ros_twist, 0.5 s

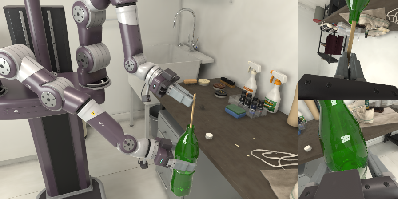R 405 447 835, 23 92 -32, 97 -24 0, 82. L 391 436 1055, 76 55 -35, -59 81 0, 9. Camera 922 102 1368, -83 31 -45, 34 94 3

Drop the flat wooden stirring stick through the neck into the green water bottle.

right_twist: {linear: {x: 0.000, y: 0.000, z: 0.000}, angular: {x: 0.00, y: 0.00, z: 0.00}}
right_gripper: {position: 0.073}
left_twist: {linear: {x: 0.001, y: -0.001, z: -0.098}, angular: {x: 0.00, y: 0.00, z: 0.02}}
left_gripper: {position: 0.026}
